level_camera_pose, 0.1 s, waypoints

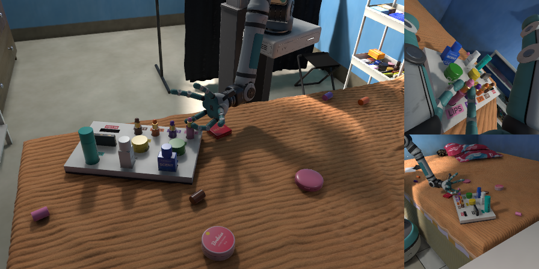R -30 642 970, -74 2 -68, -66 22 72, 158, tips 0 -119 127, 112 -36 129, 69 95 129, -15 21 146, -23 -8 145. Base. Camera 1398, 0 59 81, 100 -1 0
R492660492426502432434522572158t500500500i500500500m500500500r500500500l500500500 B500500500

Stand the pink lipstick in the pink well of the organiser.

R492665492426502432434522572156t500499499r498492498l503507498
